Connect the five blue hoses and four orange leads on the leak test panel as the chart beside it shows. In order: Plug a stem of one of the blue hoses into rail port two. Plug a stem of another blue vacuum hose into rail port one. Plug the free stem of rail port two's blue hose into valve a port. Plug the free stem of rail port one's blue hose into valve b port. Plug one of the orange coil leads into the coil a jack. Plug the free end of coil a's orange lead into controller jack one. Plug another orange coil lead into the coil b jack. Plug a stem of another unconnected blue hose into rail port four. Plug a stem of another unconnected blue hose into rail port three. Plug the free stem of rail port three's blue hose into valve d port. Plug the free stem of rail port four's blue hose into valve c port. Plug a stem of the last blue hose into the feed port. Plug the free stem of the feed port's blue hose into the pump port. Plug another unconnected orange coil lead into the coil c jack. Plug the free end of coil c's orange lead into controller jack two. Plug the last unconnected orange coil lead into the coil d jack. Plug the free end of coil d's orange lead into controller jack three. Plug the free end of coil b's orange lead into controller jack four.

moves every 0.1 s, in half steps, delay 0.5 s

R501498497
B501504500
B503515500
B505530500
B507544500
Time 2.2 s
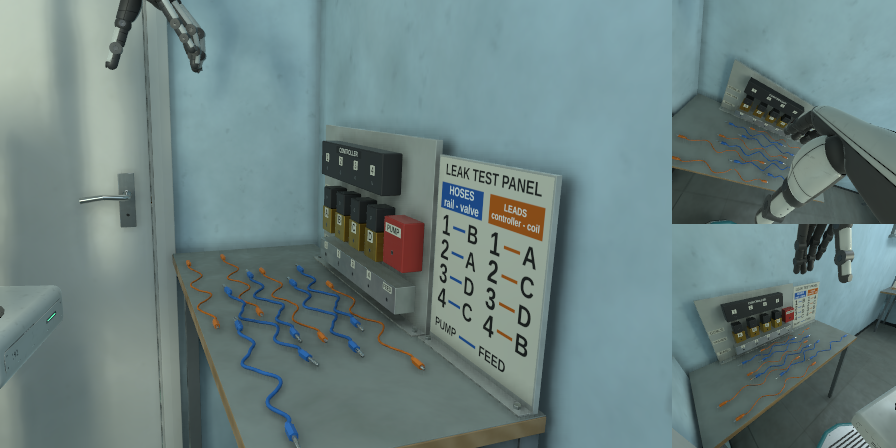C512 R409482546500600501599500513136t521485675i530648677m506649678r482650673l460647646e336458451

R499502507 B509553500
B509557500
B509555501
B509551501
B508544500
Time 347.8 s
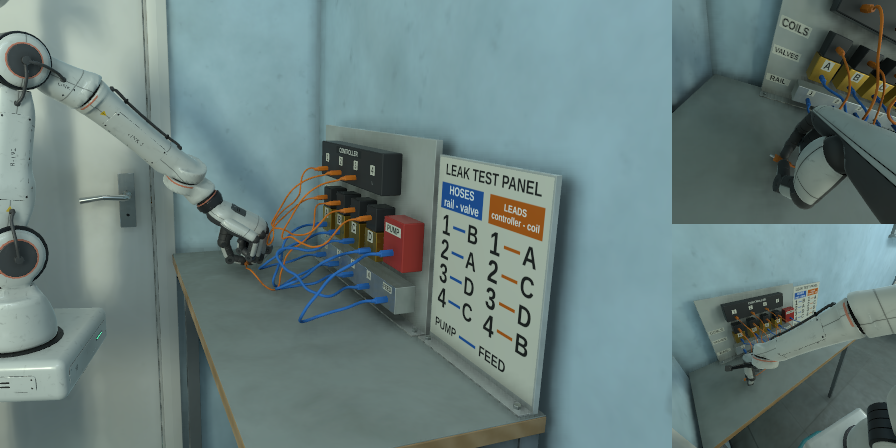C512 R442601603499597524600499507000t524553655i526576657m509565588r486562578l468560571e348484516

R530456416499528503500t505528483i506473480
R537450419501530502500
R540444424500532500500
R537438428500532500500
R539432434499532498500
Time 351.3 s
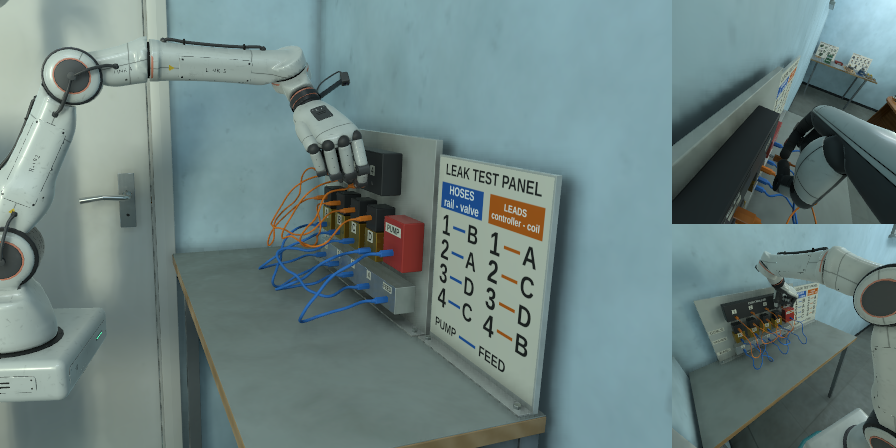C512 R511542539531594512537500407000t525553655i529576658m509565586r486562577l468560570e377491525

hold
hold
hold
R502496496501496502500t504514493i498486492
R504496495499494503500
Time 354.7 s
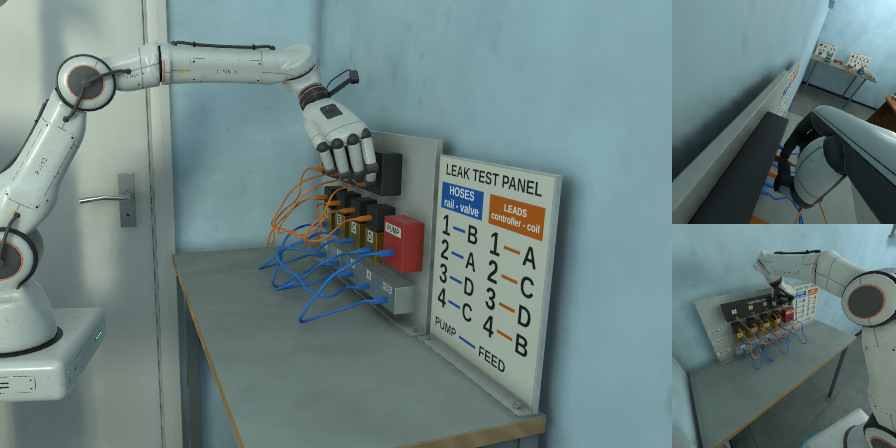C512 R515541541531594512536500407000t522554655i526576658m509564589r486562579l469560572e383494527

R495498496
R495498496
Rt505526484i506474481m500500499
Rt504522488i505478485m500500498r499500498l500500499
Rt503518490i504482488m500501497r499501497l500501498
R498498497500500500500t503515492i503485490r499501498l500501499
R501498497t503517491i504483489m500500501r500501500l500500501
R502496499t501508496i500491495m500499501r500500501l501499501
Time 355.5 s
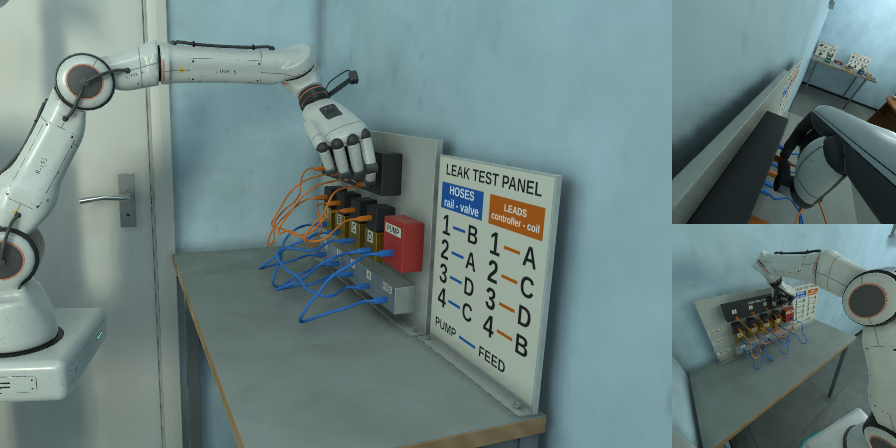C512 R515541541531594512536500407000t523554655i526576658m509564589r486562579l469560572e382493527

Rt499500500i497499500l500499500
Rt501499500i500501500
Rt501498500i500502500r500500499
Rt501498500i500503500
Rt500497500i499504500m500500501r500499500l501500501
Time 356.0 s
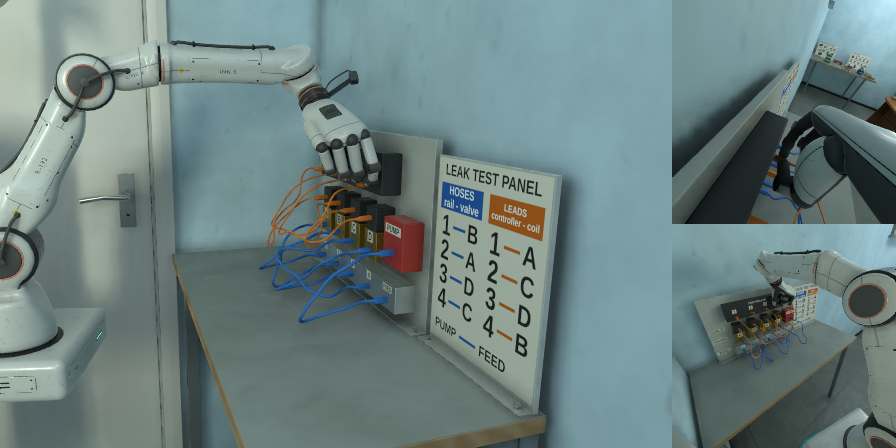C512 R515541541531594512536500407000t523554655i527576658m509565587r485562578l468560571e382494527

Rt501492500i499510499m500498507r500499502l501499504
Rt501491499i499511498m500499508r500499507l502497508
Rt500495500m500499508r500497511l502497509
Rt500499500i500503500m499500509r500498506l501499505
Rm499500508r500499503l501500502
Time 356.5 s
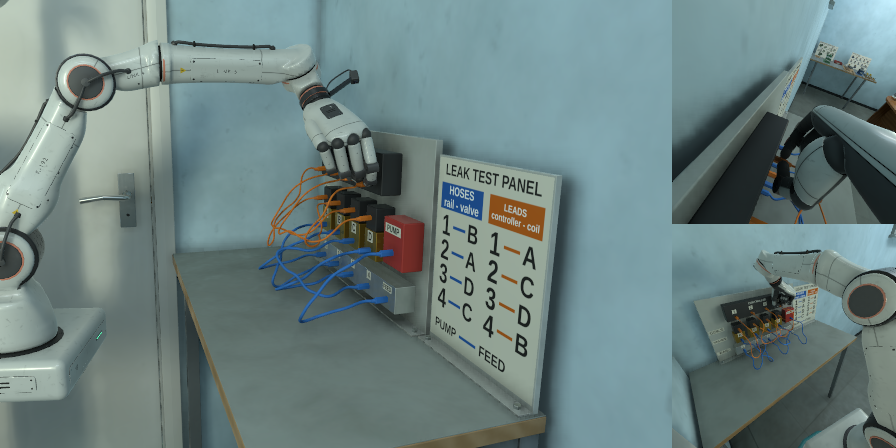C512 R515541541531594512536500407000t523550655i526580658m509564587r486562578l467560570e383494527

Rm500499507r500500503l501500502
Rm500500503
Rm500500502r500500503l500500502
Rm500500501r500500503l500500502
Rr500499502l500500502
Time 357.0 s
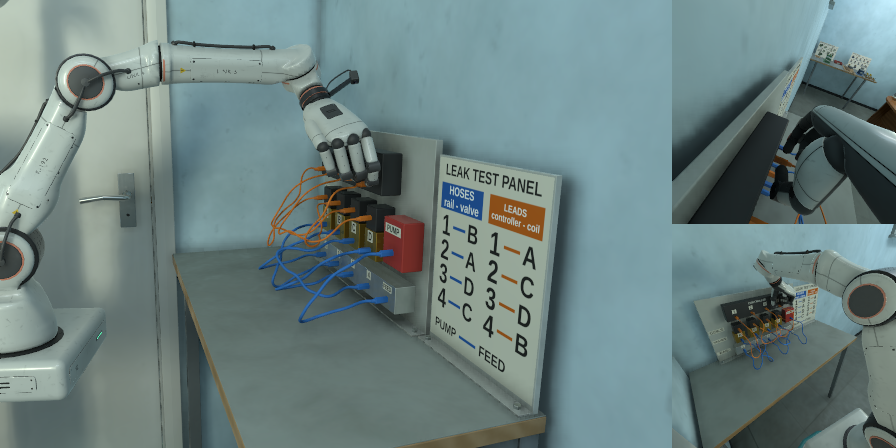C512 R515541541531594512536500407012t524543655i525591657m509562602r486559587l469557580e383494527

Rr500499502
R491488496l501499501
R481474490r500499501l501499501
R460466482
R440468475
R423478470500492500500t500494499i499505499
R416488465500482500500t500492499i499507499
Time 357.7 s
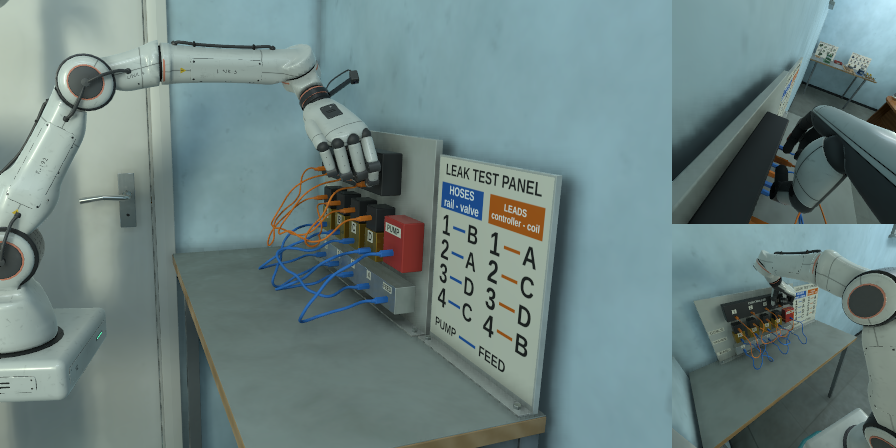C512 R515541541531594512536500407012t524543655i525591657m509562605r486558593l469556584e382493526

R413496460501472502500t500494500
R413500460501464502500
R414500462500460500500
R415500463500460500500
R414502462501458502500
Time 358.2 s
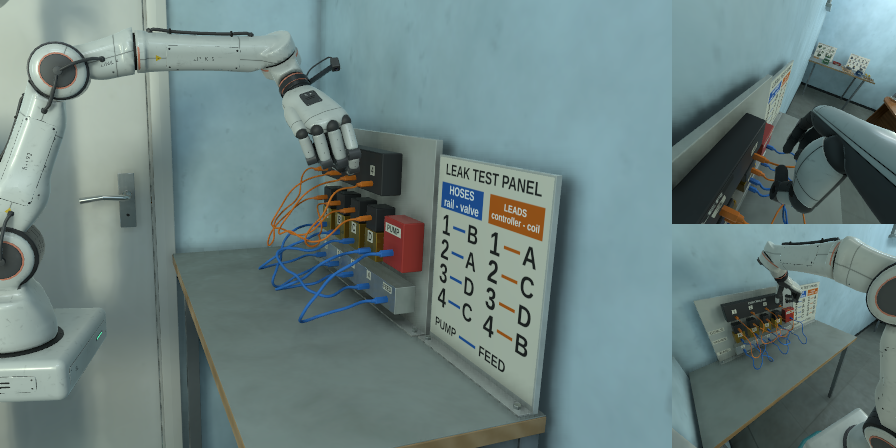C512 R501535535531594513540500409016t524540654i525593657m509562605r486557594l470555585e363486519

R416502462501458502500
R422502464500458500500
R432502470501464502500
R448502477501472502500
R461502483499478503500
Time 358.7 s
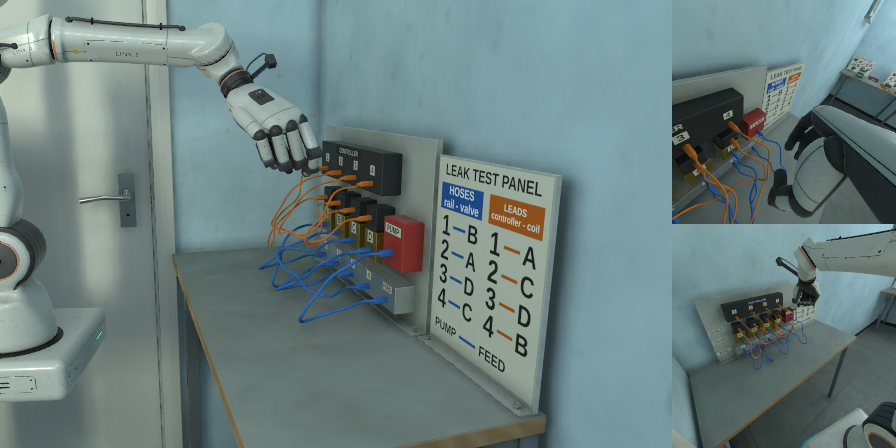C512 R477535526525594524570500429022t524536655i524598656m509562605r486557594l470555585e331485510

R476502491498486501500
R491500496
hold
R502500499501500502500
hold
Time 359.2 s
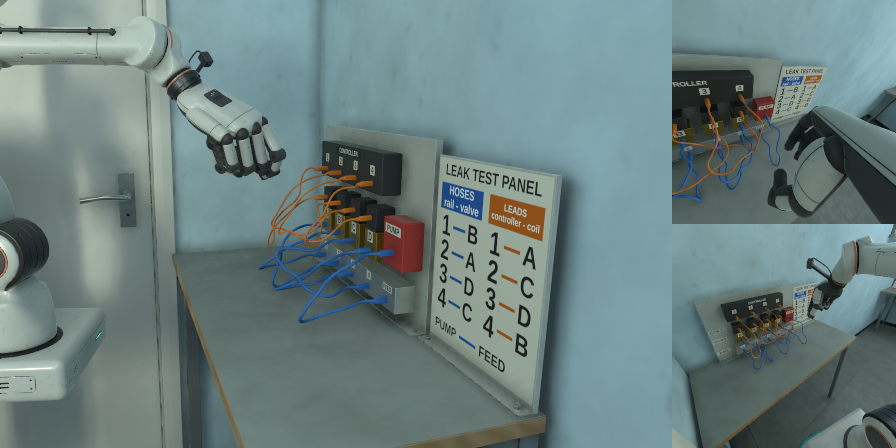C512 R459536518516594531590499456022t524536655i524598656m509562605r486557594l470555585e314490515

hold
hold
hold
hold
hold
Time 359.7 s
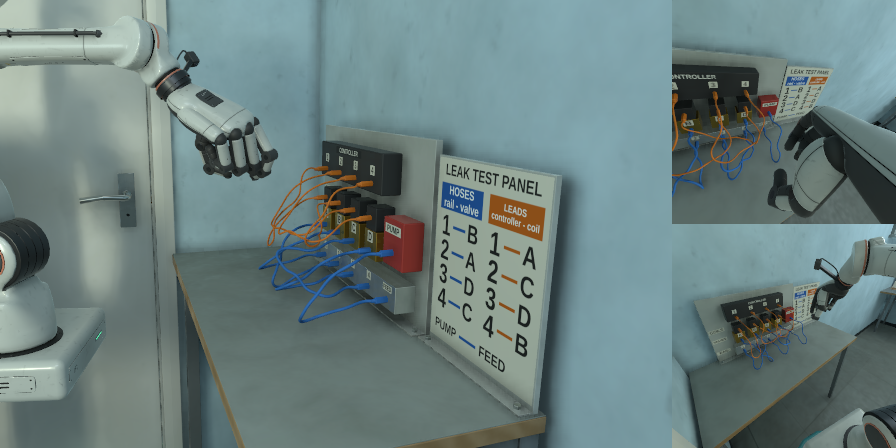C512 R456536518514594531591500460022t524536655i524598656m509562605r486557594l470555585e313490516

hold
hold
hold
hold
hold
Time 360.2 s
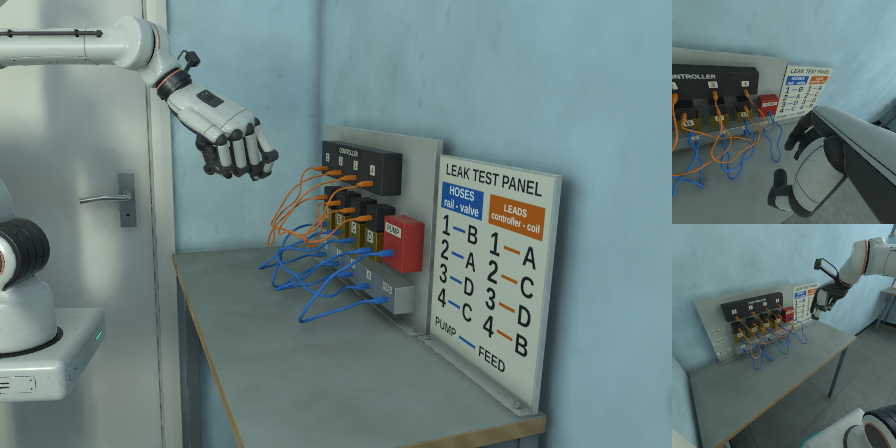C512 R456536518514594531591500460022t524536655i524598656m509562605r486557594l470555585e313490516

hold
hold
hold
hold
hold
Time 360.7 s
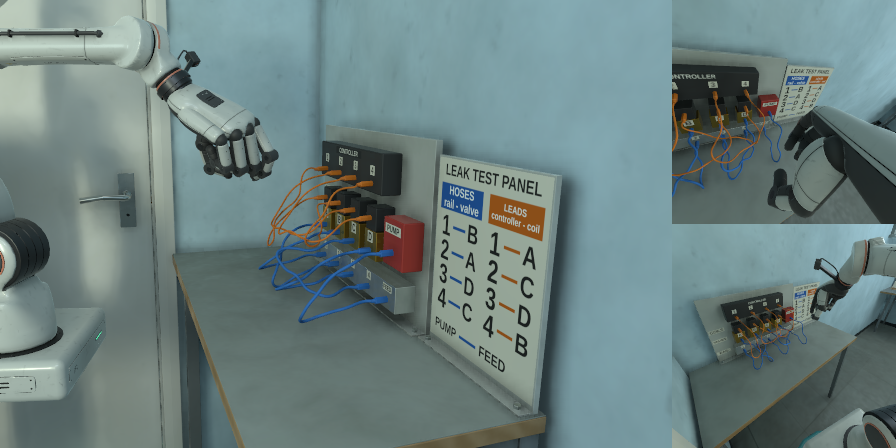C512 R456536518514594531591500460022t524536655i524598656m509562605r486557594l470555585e313490516

done
